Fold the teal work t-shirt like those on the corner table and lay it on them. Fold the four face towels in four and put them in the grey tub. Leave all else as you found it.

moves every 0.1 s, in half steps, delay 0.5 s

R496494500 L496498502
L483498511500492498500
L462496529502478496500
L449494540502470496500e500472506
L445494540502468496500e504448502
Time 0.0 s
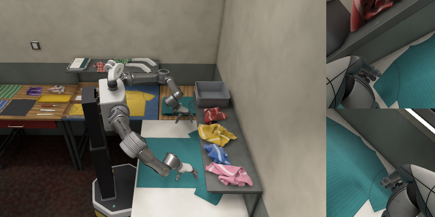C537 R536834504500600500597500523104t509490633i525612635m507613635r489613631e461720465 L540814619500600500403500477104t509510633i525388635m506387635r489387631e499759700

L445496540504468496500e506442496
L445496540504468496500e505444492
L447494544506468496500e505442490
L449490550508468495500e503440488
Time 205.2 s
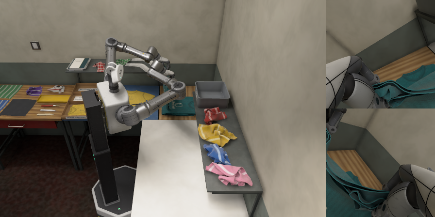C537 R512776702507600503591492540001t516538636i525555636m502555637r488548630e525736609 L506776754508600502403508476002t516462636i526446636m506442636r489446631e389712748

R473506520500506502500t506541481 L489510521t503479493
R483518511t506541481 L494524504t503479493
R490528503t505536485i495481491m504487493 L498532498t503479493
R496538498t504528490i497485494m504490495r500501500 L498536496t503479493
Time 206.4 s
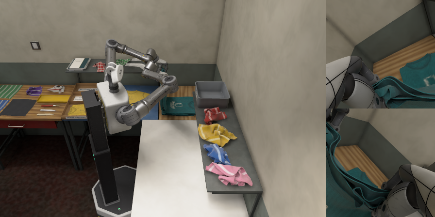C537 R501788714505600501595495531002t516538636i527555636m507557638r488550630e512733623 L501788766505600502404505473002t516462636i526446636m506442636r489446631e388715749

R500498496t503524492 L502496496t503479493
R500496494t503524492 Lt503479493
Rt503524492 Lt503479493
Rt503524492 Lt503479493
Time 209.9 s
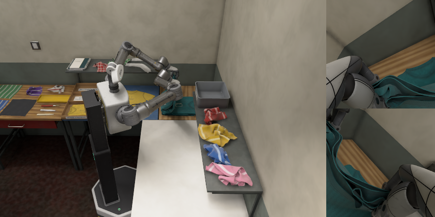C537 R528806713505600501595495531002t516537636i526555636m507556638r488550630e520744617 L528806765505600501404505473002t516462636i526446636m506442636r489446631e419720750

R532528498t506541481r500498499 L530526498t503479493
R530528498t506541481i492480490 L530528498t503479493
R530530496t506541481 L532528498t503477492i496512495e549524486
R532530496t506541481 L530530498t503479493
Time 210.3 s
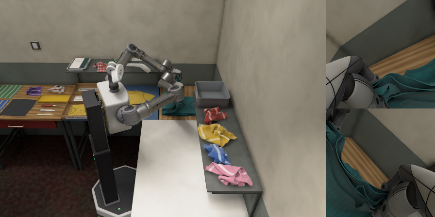C537 R535813713505600501595495531001t516538636i529552635m508557638r488550630e521748616 L536813765505600501404505473002t516462636i526446636m506442636r489446631e427724749

R532528496t506541481 L532526496t503476491i496514494m500507496r500501500
R530528496t506541481 L530528496t503473489i495516493m500508496
R530528496t506541481 L528530496t503476492i495513495m500507497
R528532498502502500500t506541481 L526532496t502480493i495511495m499506497
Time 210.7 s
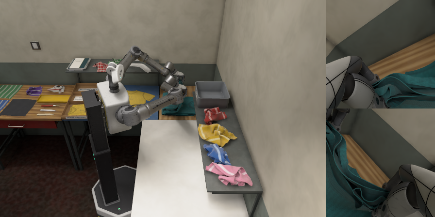C537 R542819713505600501595495531001t516538636i526554636m509556638r488549630e521752615 L543819765505600501404505473002t516462636i526446636m506442636r489446631e435730748

R524534496t506541481 L524532496500500500500t502480493i496512495
R522534496500502500500t506541481e481526515 L522534498t502479493
R524534496500502500500t506541481e479526516 L524534496t503476492i495514495m500507497r500501500
R522534496t505538483i493482491m496486492e479530516 L524536496t503473490i495516493m500508496
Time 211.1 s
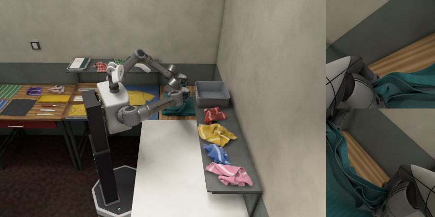C537 R550826713505600501595495531001t516538636i527554636m509557638r488549630e520757615 L550826765505600501404505473002t516461635i527446636m507441636r489446631e444735745

R522536496502502500500t506541481i493480490m496485492 L522536496t504470488i495518492m500509496r500502499e537550479
R524534496t506541481 L522532494502500502500t504466486i495518492m499510496r500502499
R524534494500502500500t505540482 L520536495t504468487i494515493m499509496
R524532494t505537484i494480491m504488494 L524532496t503472489i495514494m499508496
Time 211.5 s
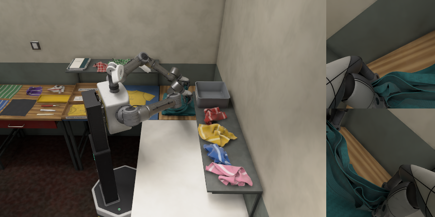C537 R555834713504600501596496529001t516538636i527554636m509556638r488549630e518763617 L556834765505600501404505473002t516461635i526445636m506441636r489446631e452741742

R520534495500502500500t505540482i493478490m504487493 L520532497t504470488i496518492m499508496
R512520495t505539482 L512518495t504467486i496520491m499509495
Rt505540482 L500504496500498500500t504469487i493518492
Rt505537484i493481491m503487493 L496496494t503477492i493511496m500507497r500499500
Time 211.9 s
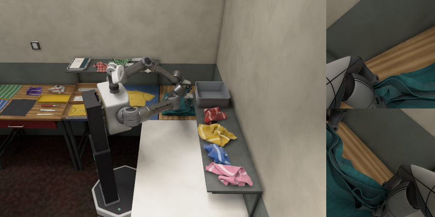C537 R561843713504600501596496528000t517539636i526555636m501555637r488547629e515769619 L561842765504600501404504474002t516462636i525446636m507442636r489448630e459749737

Rt504529489i494485494m503490495r500501501 Lt502480493m501506497
Rt504529489 Lt502480493
Rt504533487i495482493m498487494 Lt502480493r500499501
Rt503525491i498485494m500490495 L493496492t502480493
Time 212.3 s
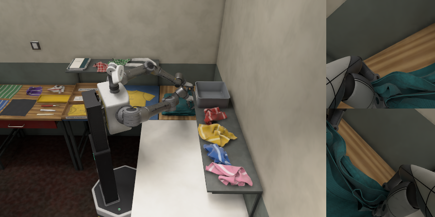C537 R565849713503600500596497527000t517539636i527555636m503555637r488548629e509775623 L565849765503600501404503473001t517461635i529447636m506442636r489448630e464758733

R495496492t503523492i500486495r500501500 Lt502480493
R495496490t503524492 Lt502480493r500501500
Rt503526491 Lt502480493
Rt504530489i495486494m498489494r500499500 Lt502480493
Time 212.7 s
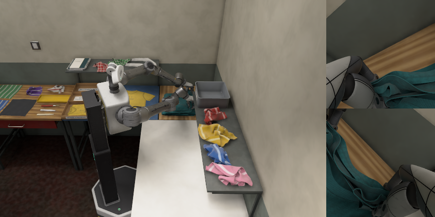C537 R565848713503600501596497527001t516539636i523556636m506556638r488549630e509775623 L565848765503600501404503473002t516461636i525445636m507442636r489447630e464758733

Rt504533488i495485494m498488494 Lt502480493r500501500
Rt505536485i495482492m498487493r501498499 Lt502480493
R496496494t503527491i496487495m499490495r501500500 Lt502480493
Rt503526491i494490496 Lt502480493r500501500
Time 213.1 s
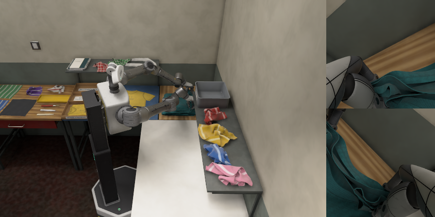C537 R565848713504600501596496527001t516537636i526554636m508556638r488550630e510775622 L565848765503600501404503473002t516461636i525445636m507442636r489447631e464757733

Rt503524492 Lt502480493
Rt503524492 Lt502479493
Rt503524492 Lt502479493r500501499
Rt503524492 Lt502480493
Rt503524492 Lt502480493
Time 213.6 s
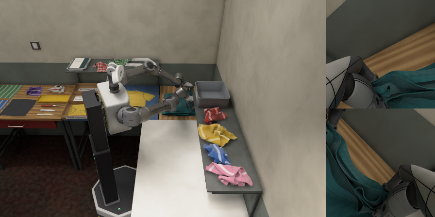C537 R565848713503600501596497527001t516538636i527554636m506556638r489549630e510775622 L565848765503600501404503473002t516461635i525445636m507442636r489448631e464757733

Rt503524492 Lt502480493
Rt503522493i498491497m500493496r499503501 Lt502482494i498510496m499504498r500498501
R500496494502500498500t500505497i500507501m501508499r499513503 L498496494502500498500t499498498i501494501m500491501r500490502
R504496494502500496500t497482499i502528502m501528499r499532503 L502496494502500496500t496520500i501473502m500477501r500471503
R504496494502500496500t495471498i501539500m500535498r500541500 L503494492502500494500t495530499i501463500m500467500r500461501
R504496494502498496500t495471498i499530497m499527498r500529498 L501494492t496528499i499472498m500475499r500472499
R502496494502498496500t498485498r501513498 L500496494502500496500t498514498i498486497
R502496494502500496500i498504499r500503499 L502496494502500496500r500495499
R504496494502500496500 L500496494502500496500t500501500i500499500
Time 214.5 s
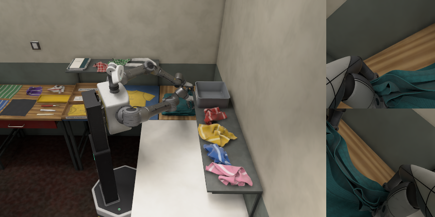C537 R565848713504600501596495527006t516538636i526558637m507561637r488558633e510775622 L565848765504600501404504473007t516462635i526440637m507436636r489442632e464757733

R504496494502498496500 L499496492502500494500
R504496494502498496500 L499496492
R504496494502500496500 L499496492502500496500e498516498
R504496494502500496500 L501496492502500496500e494526500
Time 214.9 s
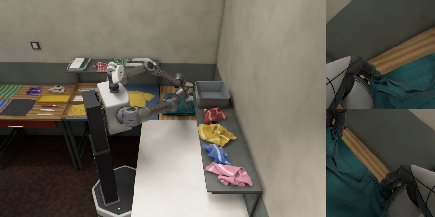C537 R566848713507600502596492528069t512508634i525593635m506594635r489593632e511775621 L567848765507600502404507473069t512491634i525407635m507407636r489408632e464757733

R502496494502500496500 L500496494502500494500e496526502
R504496494502500496500 L500498494502500494500
R504496494502498496500 L502496494
R504496494502498496500 L501496492502500496500
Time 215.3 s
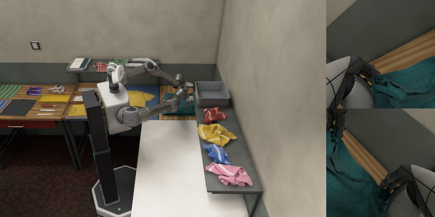C537 R568848713510599503595489528070t512508633i525594635m506594635r488594631e511776620 L569848765510599503404510473070t512492634i525406636m507406636r489406632e464758733

R504496494502500496500 L501494492502500494500
R502496496502500496500 L500496494502500496500
R502496496502498496500 L500496494502500496500
R504496494502498496500 L500498494502500496500
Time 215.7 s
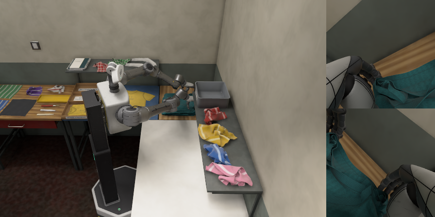C537 R569848713514599504595486528070t512508633i525594635m506594635r488594631e511776620 L570848765514599504405514474069t512492634i525406636m507406636r489406632e462762734

R504496494502500496500 L500498494502500496500
R504498494502500496500 L502496494502500494500
R504498494502500496500 L502496494
R504496494502500496500 L502498494502500496500
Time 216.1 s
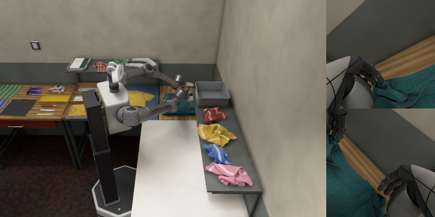C537 R571848713517598505594483529070t512508633i525594635m506594635r488594631e511776620 L571847765516599504405517474069t512492634i525406636m507406636r489406632e461764734

R502494494502498496500 L501496492502500496500
R500496494
hold
hold
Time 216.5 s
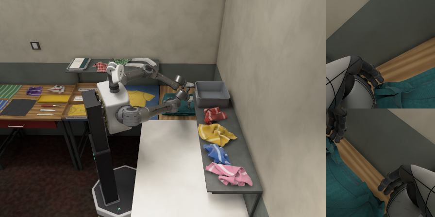C537 R572848713519598506593480529070t512508633i525594635m506594635r488594631e512777619 L572847765520598506406520474069t512492634i525406636m507406636r489406632e460767735

hold
L496496494
hold
hold
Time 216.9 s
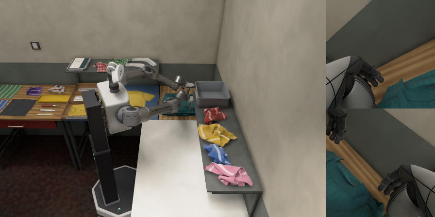C537 R573847713522597507593477530070t512508633i525594635m506594635r488594631e512777618 L574847765521598506406522474069t512492634i525406636m507406636r489406632e459769735

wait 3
R510494493501498492500 L508494493503500492500
R520490495505496486500 L520492493505500486500
R526490494507496483500 L524492494505500482500
R527492492507496483500 L526490494505500482500
R526492492507494483500e498512496 L524492494505500482500
R526490492507494483500e498512498 L524492496507500481500
R526490494509494483500 L524492496507500481500
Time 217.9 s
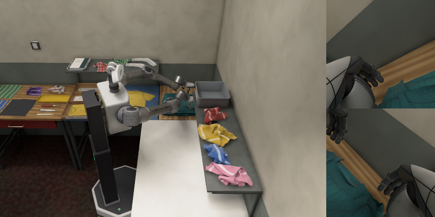C537 R574847713524597507592475530070t512508633i525594635m506594635r488594631e512777618 L575846765524597507407525474069t512492634i525407636m507406636r489406632e459771735

R524490494509494483500 L524492494505500482500
R520484493507494485500 L516488495505500484500
R512478493505496488500 L510480495505498486500
R506470494503496492500 L502474496503498490500
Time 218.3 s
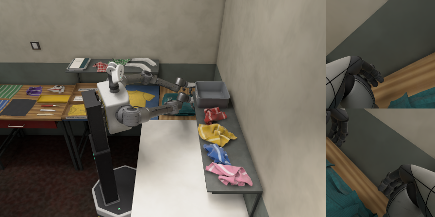C537 R581846713535593513587463532070t512508633i525594635m506594635r488594631e514779616 L581845764536593510410537475069t512492634i525407636m507406636r489406632e459782731

R502468494504494494500 L498468496501500492500
R502466494504494494500 L498466496501500492500
R500470494504496494500 L500468494501500492500
R500480496 L500480496502500496500
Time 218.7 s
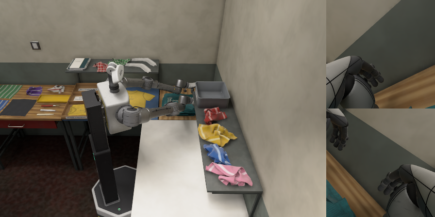C537 R587843713545587519580451534070t512508633i525594635m506594635r488594631e515781614 L587843764547587513416548477069t512492634i525407636m507406636r489406632e461791724

R500490496 L498490496
R498496496500498500500
hold
hold
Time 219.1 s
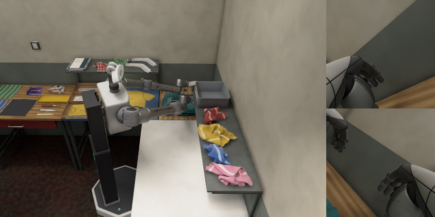C537 R588837712550584523576445536070t512508633i525594635m506594635r488594631e519777611 L588837765552584515419554477069t512492634i525407636m507406636r489406632e460794724

hold
hold
hold
R498498498
